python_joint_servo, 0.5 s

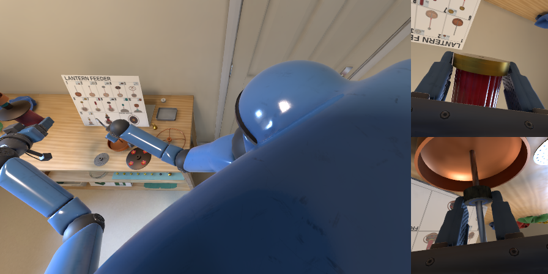R joints -19 28 79 0 -64 0, 713 7 933, 65 23 -73, -33 94 0, 32. L joints 4 36 87 28 -61 -25, 800 174 1128, 85 -36 -38, 38 92 0, 65. Torso joints 674. Base. Camera 77 -49 1584, 34 -37 -86, -73 -68 0
right.servo_j([-0.339, 0.493, 1.383, 0.000, -1.121, -0.002])
right.gripper.move(0.032)
left.servo_j([0.071, 0.634, 1.522, 0.495, -1.068, -0.439])
left.gripper.move(0.065)
torso.move(0.674)
base.move(0.000, 0.000, 0.000)

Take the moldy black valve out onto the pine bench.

right.servo_j([-0.338, 0.604, 1.576, 0.001, -1.426, -0.003])
right.gripper.move(0.027)
left.servo_j([0.071, 0.632, 1.527, 0.495, -1.068, -0.438])
left.gripper.move(0.054)
